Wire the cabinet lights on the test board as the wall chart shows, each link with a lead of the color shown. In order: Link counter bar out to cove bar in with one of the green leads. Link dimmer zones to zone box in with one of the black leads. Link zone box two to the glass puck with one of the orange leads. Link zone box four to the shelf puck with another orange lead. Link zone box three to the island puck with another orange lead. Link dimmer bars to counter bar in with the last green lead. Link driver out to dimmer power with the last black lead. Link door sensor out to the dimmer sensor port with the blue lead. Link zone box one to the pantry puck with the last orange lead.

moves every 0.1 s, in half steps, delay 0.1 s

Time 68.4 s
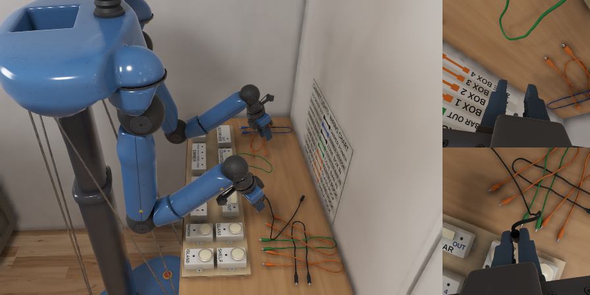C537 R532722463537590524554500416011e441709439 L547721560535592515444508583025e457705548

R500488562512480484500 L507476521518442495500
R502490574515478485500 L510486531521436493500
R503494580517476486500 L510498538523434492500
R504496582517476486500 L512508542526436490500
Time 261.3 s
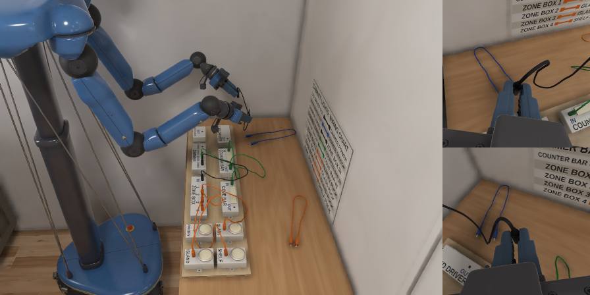C537 R528709573566556550561498421010e418705525 L519707624576559473460509409011e401702628

R424570533 L492568477498502505500
R411562538 L485572469496504505500
R405554539503496501500 L478570464496506505500
R403550540503492501500 L476566461496506505500
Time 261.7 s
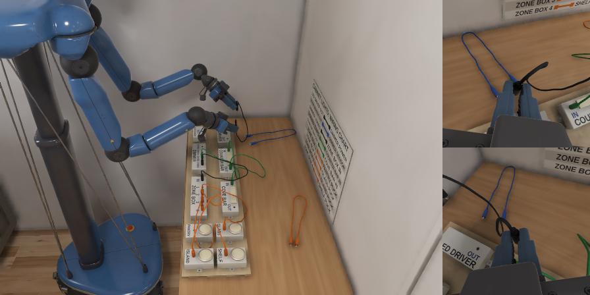C537 R513724580567557548560498420010e402709523 L517722619573562470458505409011e397704627

R403548536503490501500 L475568459496506505500
R404550533501490502500 L473566464497506504500
R410554527501490502500 L472560474497504504500
R421554523501492502500 L475550484
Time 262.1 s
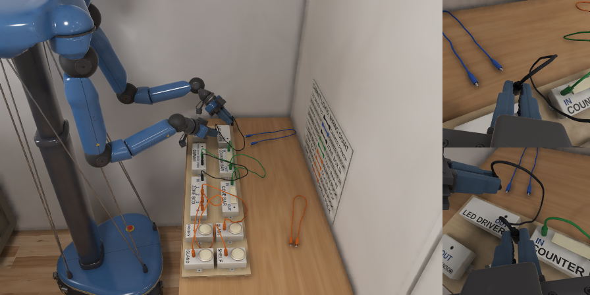C537 R492736588563557553565500424010e386710516 L512738610569564465454501411011e392706625

R444548515 L479540491
R467540507498498501500 L486530496
R485524502 L495516498
hold
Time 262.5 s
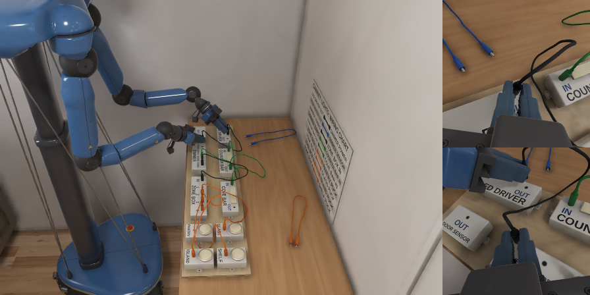C537 R479746591561557555567500426010e380709510 L507747608568564464454500411011e388707624

hold
R500500500
L498498501
hold
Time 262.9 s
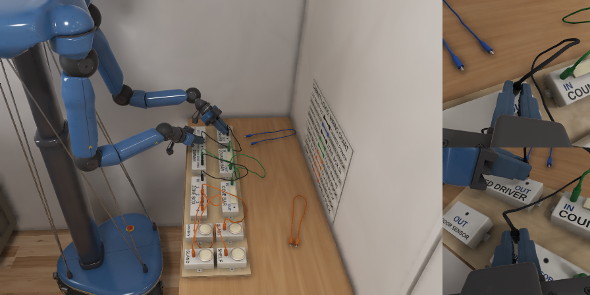C537 R478747591560558555567500426010e380709510 L507747608568564464454500411011e388707624

hold
hold
R499498498
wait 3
R500506500 L502506499501500502500
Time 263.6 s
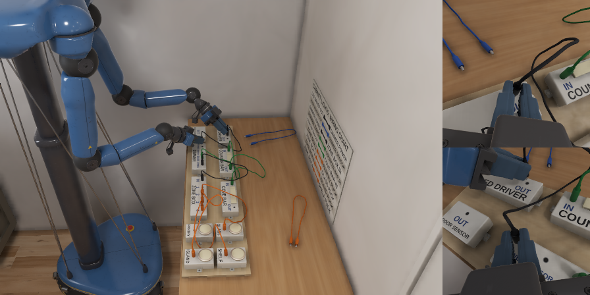C537 R478747591560558555567500426010e379709510 L507747608568564464454500411011e387707624

R502514499 L502512499
R503516501 L502514499
R500512500 L500514500
R499514498 L497514499499500503500
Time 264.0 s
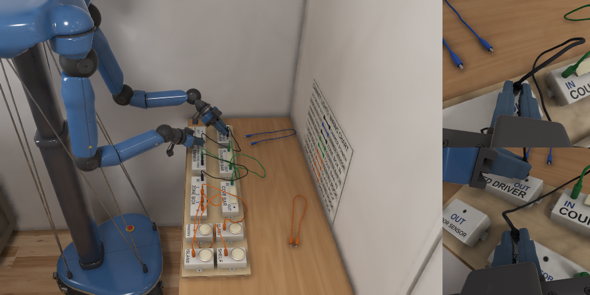C537 R478750591560558555567500426010e380709510 L508750608568565465454500411011e388707624

R496518497499500503500 L494518501
R496524497497500504500 L494526501502500503500
R495530496496500505500 L494530501501500506500
L494528501
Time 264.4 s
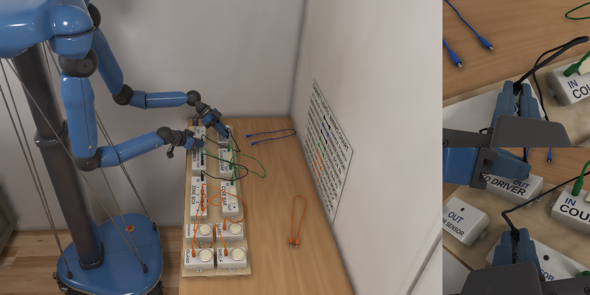C537 R478751591561557555567500426010e380709510 L508751608568564465454500411011e388707624

hold
R499518498
hold
hold
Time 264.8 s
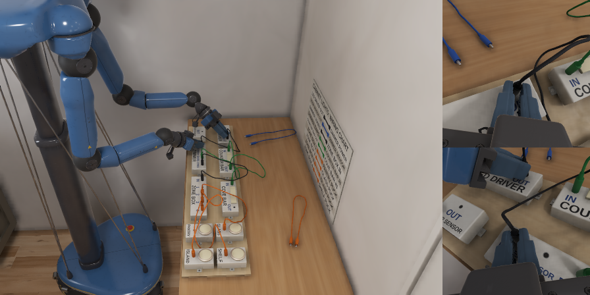C537 R478753591561557555567500426009e380709510 L507753608568564465454500411011e389707624

R501508502497500504500 L498508501502500503500
R502500503498500501500 L500500500501500502500
R502498503 L500498500
L500496500
R501498502502500499500
